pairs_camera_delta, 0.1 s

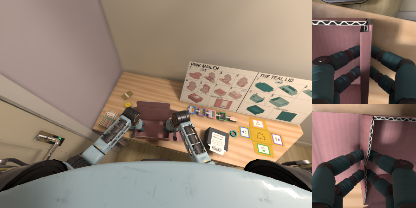R 86 161 746, -15 43 89, -99 -8 -13, 0, tips 19 -6 128, 19 8 129, -19 7 131, -19 -6 130. L -124 166 771, 0 50 86, -100 -6 4, 3, tips 19 11 128, 19 -9 128, -19 -9 128, -19 11 128. Base. Head 0 60. Camera 775, 0 -50 -86

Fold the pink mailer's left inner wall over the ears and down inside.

R: position x=+0 y=+4 z=+4 rotation rx=-1.4 ry=+0.0 rz=+0.0 thumb thumb_x=+0 thumb_y=+11 thumb_z=-6 index index_x=+0 index_y=-15 index_z=-7 middle middle_x=+0 middle_y=-36 middle_z=-28 ring ring_x=+0 ring_y=+35 ring_z=-27 | L: position x=+0 y=+5 z=+7 rotation rx=+0.0 ry=-4.2 rz=+2.4 grip=-3 thumb thumb_x=+0 thumb_y=-10 thumb_z=-4 index index_x=+0 index_y=+18 index_z=-9 middle middle_x=+0 middle_y=+18 middle_z=-9 ring ring_x=+0 ring_y=-18 ring_z=-9 | base forward=+0 left=+0 turn_left=+0.0
